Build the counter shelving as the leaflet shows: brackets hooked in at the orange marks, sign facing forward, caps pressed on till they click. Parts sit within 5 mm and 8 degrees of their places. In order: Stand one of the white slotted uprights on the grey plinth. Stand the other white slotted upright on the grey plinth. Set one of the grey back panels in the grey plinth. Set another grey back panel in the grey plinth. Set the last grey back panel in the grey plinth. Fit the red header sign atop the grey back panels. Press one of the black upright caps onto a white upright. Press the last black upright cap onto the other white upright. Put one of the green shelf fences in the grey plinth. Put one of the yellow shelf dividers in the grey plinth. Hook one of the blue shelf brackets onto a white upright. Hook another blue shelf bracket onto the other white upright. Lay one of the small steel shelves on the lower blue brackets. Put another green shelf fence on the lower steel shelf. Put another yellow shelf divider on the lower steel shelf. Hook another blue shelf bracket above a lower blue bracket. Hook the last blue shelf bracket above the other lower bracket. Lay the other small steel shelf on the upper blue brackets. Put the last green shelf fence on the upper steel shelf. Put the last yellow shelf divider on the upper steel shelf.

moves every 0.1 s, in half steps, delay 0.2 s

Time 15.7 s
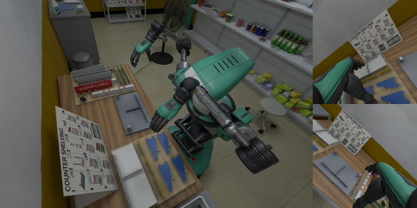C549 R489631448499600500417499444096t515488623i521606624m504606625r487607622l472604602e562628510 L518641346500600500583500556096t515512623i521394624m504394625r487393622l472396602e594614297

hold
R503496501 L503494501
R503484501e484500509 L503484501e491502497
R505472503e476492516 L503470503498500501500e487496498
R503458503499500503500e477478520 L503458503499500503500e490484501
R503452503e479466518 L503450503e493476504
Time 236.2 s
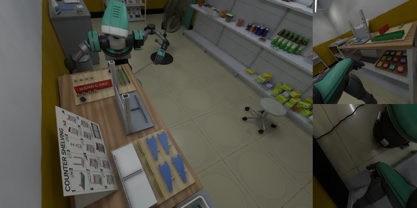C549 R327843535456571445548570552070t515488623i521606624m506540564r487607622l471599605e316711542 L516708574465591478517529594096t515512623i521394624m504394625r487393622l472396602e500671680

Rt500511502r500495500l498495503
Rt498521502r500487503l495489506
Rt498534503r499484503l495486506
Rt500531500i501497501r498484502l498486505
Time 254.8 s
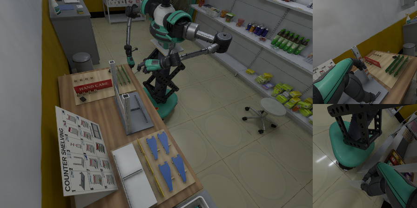C549 R446747603477594526553534422000t513540624i517553622m506540563r488552620l473583609e449625653 L496644444472591530596529502075t515498624i524410625m506406625r490460567l479461560e607596463

R454416496498528501500 Lt500487500i500511500m500512500
R453416497498526501500 Lt500489500i500512500m500512500
R454416494496526499500 Lt500491500i500511500m500512500
R454418494496528499500 Lt500492500i500506500m500507500
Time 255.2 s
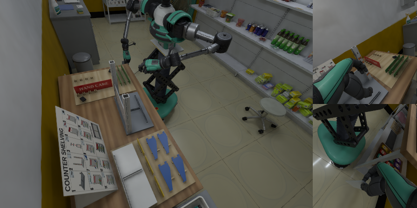C549 R437731603482594528537533413000t513540624i517553622m506540563r488552620l473583609e452615660 L496644444472591530596529502045t515483624i524424626m506422625r490460566l479461559e607596463

R454418496498528501500 Lt500498500i500503500m500505500
R454416496498526501500 Lt500497500m501503500
R454416494498526501500 Lt500497499i500503499m500503499
R455416492498526501500 Lt500499500i500501500m500501500
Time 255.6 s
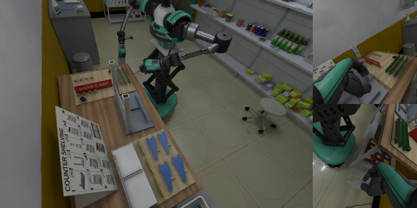C549 R428714602487595529520531407000t513540624i517553622m506540563r488552620l473583609e456606665 L496644444472591530596529502028t515475624i524433626m506432625r490460566l479461559e607596463

R456416489498526501500 Lt500498500i500501500m500501500
R458414487498526501500 Lt500494499i499503499m500503499r500500498l500499499
R459414484498526501500 L488506502504496499500t500499500i500499500m501500500r500500499l500499500
R460414482496526501500 L475512506508490497500m500499500r500500501
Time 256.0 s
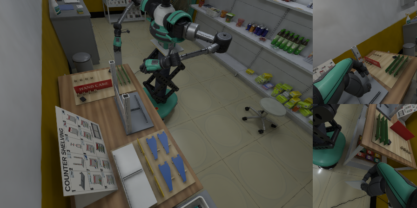C549 R419697601492595529503529404000t513540624i517553622m506540563r488552620l473583609e460600668 L496644444472591530596529502024t515473624i524435625m506434625r490460566l479461559e607596463

R462414481496524499500 L461518509511486496500r500500501l500500501
R461414479497524499500 L456520513512486498500
R465414476498524501500 L454522513514484497500t500501500
R466414473498526501500 L454522515515484499500
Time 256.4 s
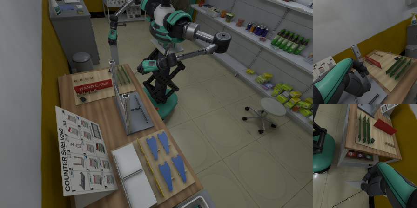C549 R412679597497596527486527405000t513540624i517553622m506540563r488552620l473583609e462597669 L491647445471590533596527510023t515472624i524434625m506434625r490460566l479460560e605595460

R470414472498524501500 L455520517515484499500
R470414472498524501500 L456518521515486501500
R471414470498524501500 L458518525516488503500
R469414470498524501500 L460516524516488503500
